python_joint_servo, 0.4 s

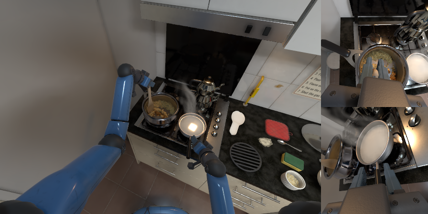R joints -1 -25 125 6 -45 37, 463 -197 200, 82 8 -57, -32 -76 -56, 42. L joints -7 40 81 22 -84 -28, 743 56 365, 52 -43 -74, -64 -77 0, 14. Torso joints 839. Base. Head 0 50. Camera 108 0 911, 64 0 -77, 0 -100 0
right.servo_j([-0.009, -0.432, 2.182, 0.097, -0.792, 0.640])
right.gripper.move(0.042)
left.servo_j([-0.117, 0.693, 1.422, 0.377, -1.470, -0.489])
left.gripper.move(0.014)
torso.move(0.839)
base.move(0.000, 0.000, 0.000)
head.move(0.001, 0.872)

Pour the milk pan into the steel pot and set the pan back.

left.gripper.move(0.000)
head.move(0.004, 0.871)
